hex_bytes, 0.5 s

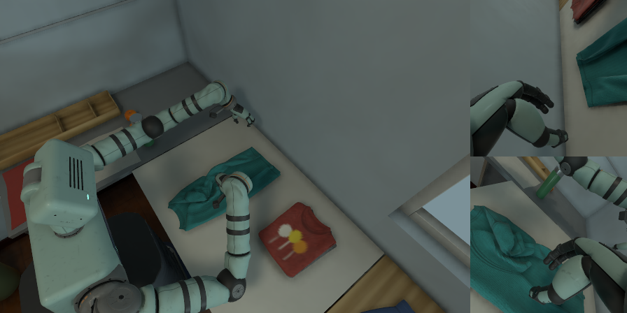R -70 848 424, 0 100 0, -46 0 89, 40, tips 13 13 104, 18 65 105, 3 66 105. L 9 829 737, 6 98 20, -95 0 30, 40, tips 13 -13 105, 18 -66 105, 4 -65 105. Base. Camera 980, -2 83 56, 100 3 0

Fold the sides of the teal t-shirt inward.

8DD9178A77E98014139AA8028287FE8057E280D8037DD7FA80080080080080080081E800800800800800800800800800800800800
